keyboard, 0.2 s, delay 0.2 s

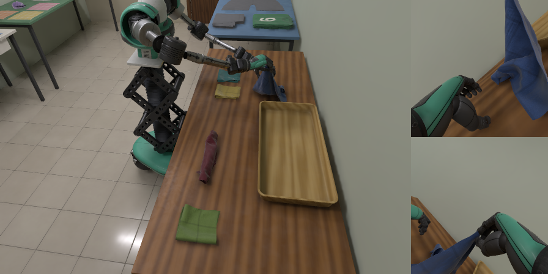R 296 693 1302, 65 72 23, 67 -69 25, 0, tips 14 46 121, 20 55 125, 4 52 123, -12 51 122, -28 52 109. L 344 854 1501, 43 89 -18, -82 46 34, 59, tips 15 -10 124, 21 -84 125, 4 -84 125, -13 -84 122, -27 -86 109. Base. Camera 1680, -2 66 75, 100 3 0

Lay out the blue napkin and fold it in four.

R> a1 r5 w1 q1 l1 L> x1
